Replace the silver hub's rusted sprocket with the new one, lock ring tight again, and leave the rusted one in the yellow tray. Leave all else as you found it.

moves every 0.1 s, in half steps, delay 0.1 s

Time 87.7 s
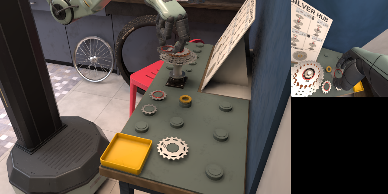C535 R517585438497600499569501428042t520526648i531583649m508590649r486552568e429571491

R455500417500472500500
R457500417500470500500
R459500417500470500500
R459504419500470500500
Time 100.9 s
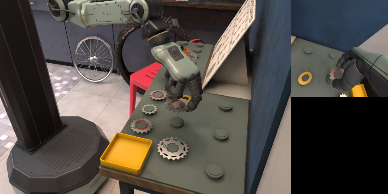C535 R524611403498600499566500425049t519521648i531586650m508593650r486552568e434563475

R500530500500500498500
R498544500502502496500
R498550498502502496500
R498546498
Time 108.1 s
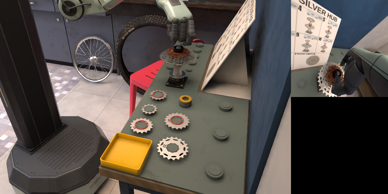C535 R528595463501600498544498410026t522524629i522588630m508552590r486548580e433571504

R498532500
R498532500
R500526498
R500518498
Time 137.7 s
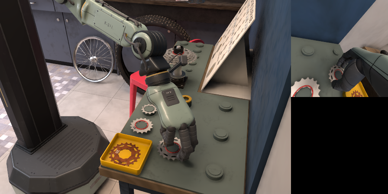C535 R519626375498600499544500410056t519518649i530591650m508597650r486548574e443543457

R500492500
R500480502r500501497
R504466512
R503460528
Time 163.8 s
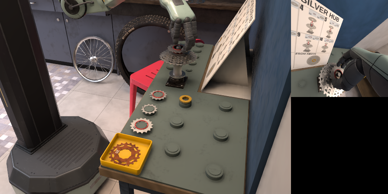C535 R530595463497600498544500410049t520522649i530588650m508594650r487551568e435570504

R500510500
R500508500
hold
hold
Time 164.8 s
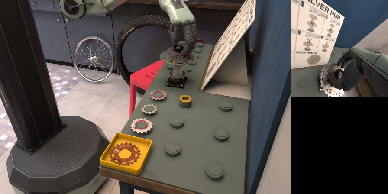C535 R530597463497600498544500410053t520521648i530593650m508594649r487548574e435570504

hold
Rt500499500
R500498500t500501500
R500486500
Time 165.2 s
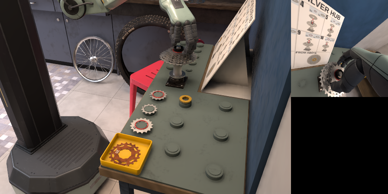C535 R530597463497600498544500410066t519513648i531598650m509598650r487548580e435570504

R500472500
R500458500
R498450496
R493458484500496500500
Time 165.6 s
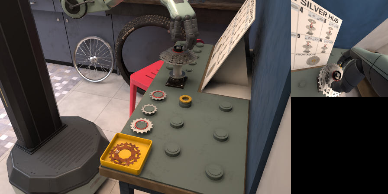C535 R530591463498600498544499410065t520514648i531598650m509598650r487548580e436569503

R483474469500488500500
R472490447500480500500
R462498429500476500500
R457500417500472500500
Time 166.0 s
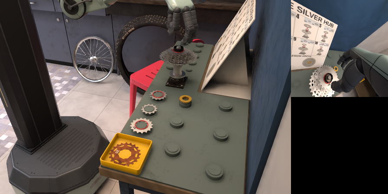C535 R526585456498600498552499415065t520514648i531598650m509598650r487548580e435569500

R453500410500468500500
R453500408502468500500
R453500410502468500500
R453500410500468500500
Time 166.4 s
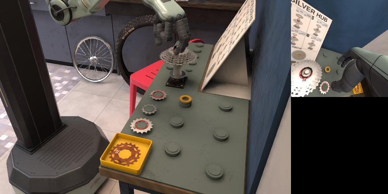C535 R516585436498600498571500429065t520514648i531598650m508598650r487548580e427571490

R453500410500470500500
R453500410500470500500
R455502413500468500500
R460510425500468500500
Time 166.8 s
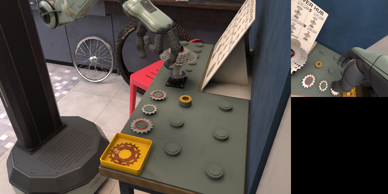C535 R506585416498600498586501449065t520514648i531598650m508598650r487548580e423570478

R468522439500470500500
R475546453500482500500
R481568463
R489586480
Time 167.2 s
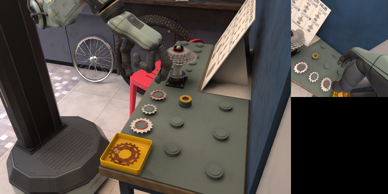C535 R499591402498600498595501468065t520514648i531598650m508598650r487548580e419567469

R496596492
R498594500
R500584502
R500562502
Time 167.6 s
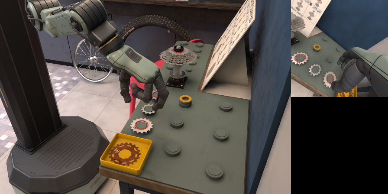C535 R497611399498600499595501468065t520514648i531598650m508598650r487548580e416569471

R500542502
R502522502498500500500
hold
hold
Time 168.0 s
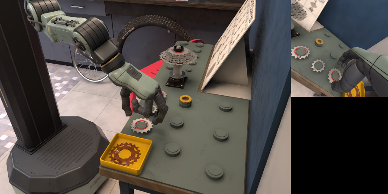C535 R497621399498600498595501468065t520514648i531598650m508598650r487548580e415570472

hold
hold
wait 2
R498512500500502500500t500504500i500496500m500496500
R498524500t500505500i499498500m500498500
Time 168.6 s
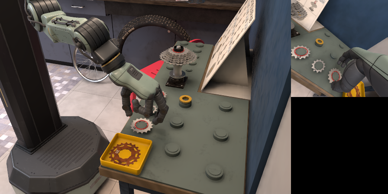C535 R497621399498600498595501468065t520514648i531598650m508598650r487548580e415570473

R500526500t501516499i499492500m499493499r500500498
R502520500t500501500i500498500m500498500r500500501
Rt500506500i500496500m500496500r500500499
R500502500t499494500i500501500m500501500r500500501
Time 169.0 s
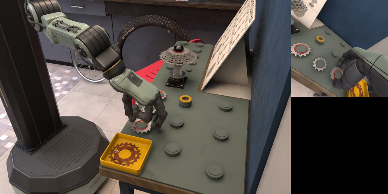C535 R497626399498600498595501468050t520523648i531592650m508593650r487548579e415571473

Rt500496500i500501500m500501500
Rt500494500
hold
Rt500501500i500498500m500498500
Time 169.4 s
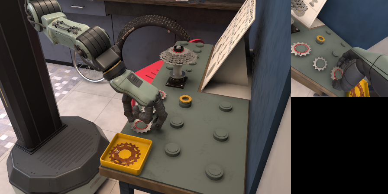C535 R497626399498600498595501468055t520519648i530593650m508593650r487548580e415571473

Rt500507500i500495500m500495500
Rt500511500i500491500m500491500
Rt500501500i500501500m500500501
Rt500506499i500498499m500497499r500500499
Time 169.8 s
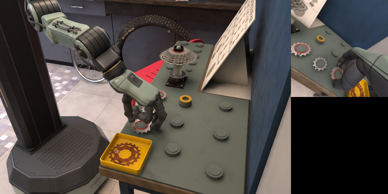C535 R497626399498600498595501467047t519523648i531588650m508589650r487548580e415571473

Rt500507499i500498500m500496499r500500496
Rt501509499i500495500m500495499
Rt501509499i500496500r500500496
Rt501510499m500494499r500500497
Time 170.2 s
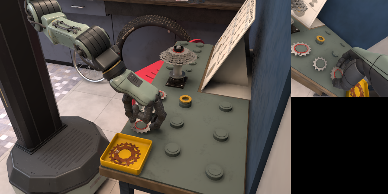C535 R497626399498600498595501467043t520525648i531585650m508589650r487548576e415571473

Rt501511498i500498499m500493498r500500497
Rt501512498r500500497
Rt501513498i499498500m500492498r500501497
hold
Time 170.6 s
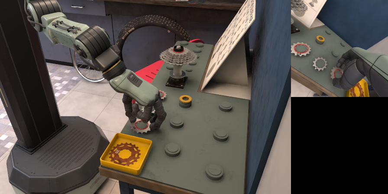C535 R497626399498600498595501467042t520525649i531583649m508589650r487548573e415571473

Rt501514497r500501497
hold
hold
Ri500497499r500502498
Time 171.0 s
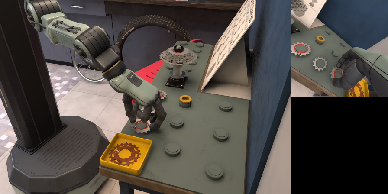C535 R497626399498600498595501467042t520525649i530584650m508590650r487550569e415571473

hold
hold
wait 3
R500492500
R500480502
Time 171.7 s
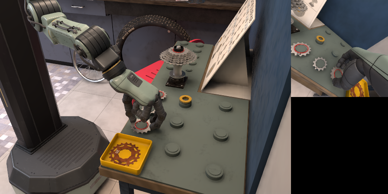C535 R497626399498600498595501467042t520526648i531584649m509590650r487552567e415571473

R506468508500504500500
R511462520500508500500
R519458539500514500500
R528458557500520500500
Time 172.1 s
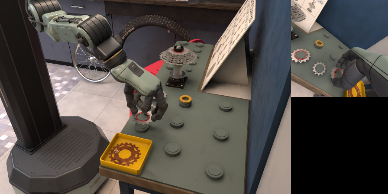C535 R499619402499600498593500463042t519526648i531584649m509590650r487552567e415571475

R534456565500522500500
R536452569500524502500
R538452569500526502500
R536452567502524500500
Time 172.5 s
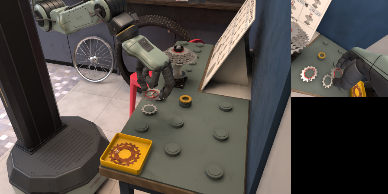C535 R506608417498600498585500447042t519526648i531584649m509590650r487552567e416574483

R536452567502524500500
R536452569500524500500
R536452569500524500500
R536452569502526502500
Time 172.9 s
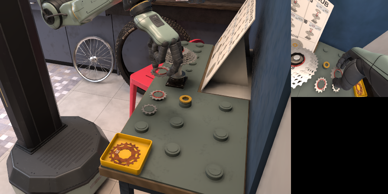C535 R514598432498600498573500431042t519526648i531584649m509590650r487552567e421574490

R538458567502526502500
R538462567500526500500
R538474571500524500500
R540484575500522502500
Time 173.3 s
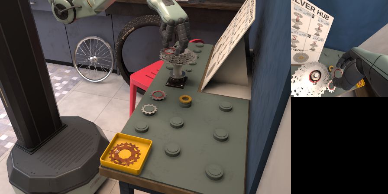C535 R522588448498600499557500418042t519526648i531584649m509590650r487552567e429572495

R536498567500520502500
R530508555502518500500
R519518535502510500500
R510524514
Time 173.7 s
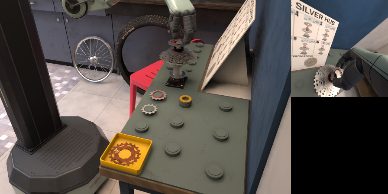C535 R529589462498600499544500410042t520526648i531584649m509590650r487552567e437569502

R502518504
hold
hold
hold
R500502502498500502500
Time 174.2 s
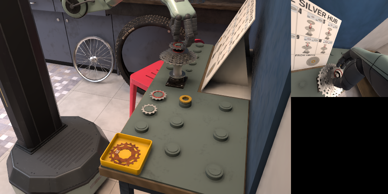C535 R530592463497600499544501410042t519526648i531584649m509590650r487552567e437569503

R498506502496500502500
R498506502
R500506500
R502504500
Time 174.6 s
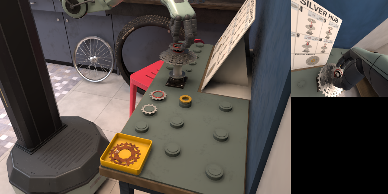C535 R530593463497600498544499410042t519526648i531584649m509590650r487552567e436569504

R500504500
R500502500
R500502500
hold
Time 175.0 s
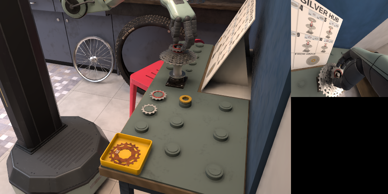C535 R530594463497600498544499410042t519526648i531584649m509590650r487552567e436569504

hold
R498502500
hold
R500504500
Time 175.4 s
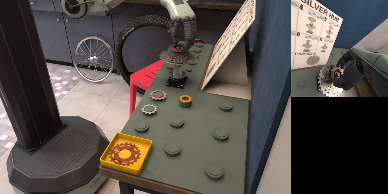C535 R530594463497600498544499410042t519526648i531584649m509590650r487552567e436569504

R500508500
R500510500
R500508500
hold
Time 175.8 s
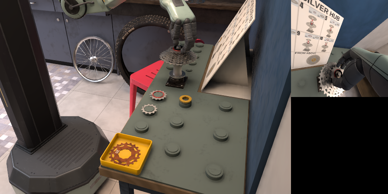C535 R530596463497600498544499410042t519526648i531584649m509590650r487552567e435570504

hold
hold
Rt501509498i499500500m499494498r500499503
Rt500501500i500505501m500499499r500499506
Rt500495500i500508500m500502499r500496509
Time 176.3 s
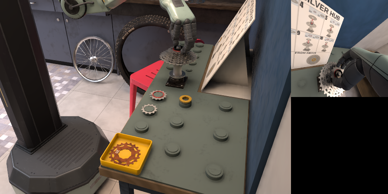C535 R530596463497600498544499410042t520526648i530584649m508590650r487551569e435570504

Rt500493501i501508501m500502500r500497508
Rt500493500m500503500r500499506
Rt500494500m500501500
Rt500497500r500501502
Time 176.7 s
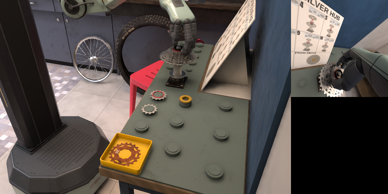C535 R530596463497600498544499410054t519520649i531593650m508593650r487548578e435570504

R500498500t500501500r500500501
R500486500
R500472500
R498458498
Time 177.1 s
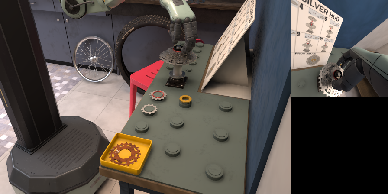C535 R530594463497600498544499410054t519519649i531593650m508592650r487548580e436570504

R496452494500498500500
R487464484500490500500
R475480469502482502500
R463492455502474500500
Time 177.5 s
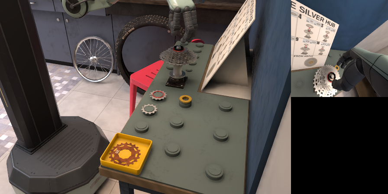C535 R527586460497600498549499413054t519519649i531593650m508592650r487548580e437569502

R458498445502468500500
R456502443502466500500
R460504445502468500500
R464514451502468500500
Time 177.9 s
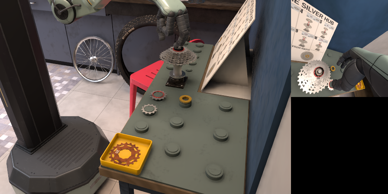C535 R517585447497600499571501429054t519519649i531593650m508592650r487548580e427573494

R467526457502470500500
R471548465502480500500
R479570471500490500500
R489586484
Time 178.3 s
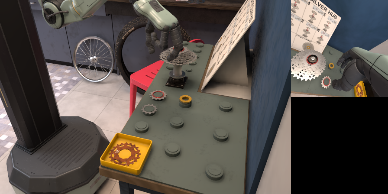C535 R512593439497600499581502442054t519519649i531593650m508592650r487548580e421575492

R496594496
R500592502500502498500
R500580502
R500560500
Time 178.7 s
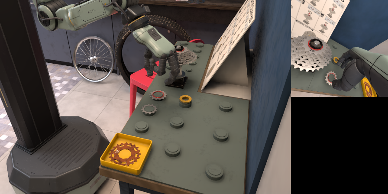C535 R511615438497600500581502442054t519519649i531593650m508592650r487548580e414578495

R500540500
R500520502
hold
hold
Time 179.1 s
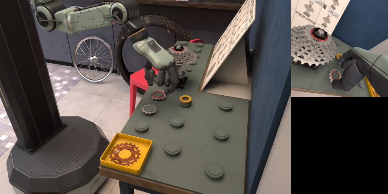C535 R511621438497600499581502442054t519519649i531593650m508592650r487548580e412578496

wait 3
R500500500
hold
hold
R500512498t500503500i500496499m500497500
R500524498t501509499i499494499m500496499r500500499
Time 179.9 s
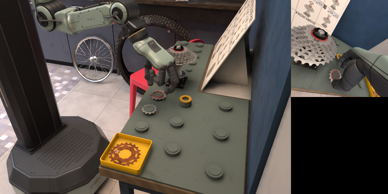C535 R511621438497600499581502442054t519520649i531593650m508592650r487548580e412579496

R502526500t500501500i500498500m500499500r499500500
R502520500t500503500i500499500m500499500r499500500
R500512500t499498501m500500501r500500501
hold
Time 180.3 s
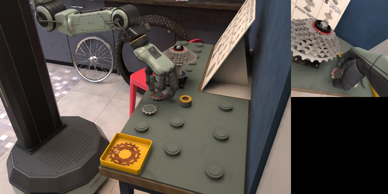C535 R511626438497600499581502442046t520524649i531589650m508590649r486548579e412579496

Rt500499500i500501500r501500500
Ri500501500
Rt500503500i500499500m500498500
Rt500506500i500495500m500494500
